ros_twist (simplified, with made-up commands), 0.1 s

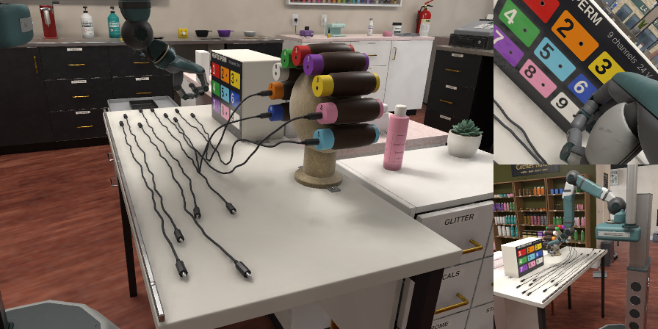R 536 73 120, 19 3 -98, 98 11 19, 0, tips 18 39 105, 19 53 106, 7 44 74. Camera 254 -1036 370, 34 87 -36, 93 -36 2

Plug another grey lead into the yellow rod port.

twist: {linear: {x: -0.049, y: -0.219, z: 0.041}, angular: {x: -0.34, y: -0.01, z: -0.18}}
gripper: {position: 0.000}
thumb: {thumb_x: 0.006, thumb_y: -0.001, thumb_z: -0.009}
index: {index_x: 0.000, index_y: 0.000, index_z: 0.000}
middle: {middle_x: 0.000, middle_y: 0.000, middle_z: 0.000}
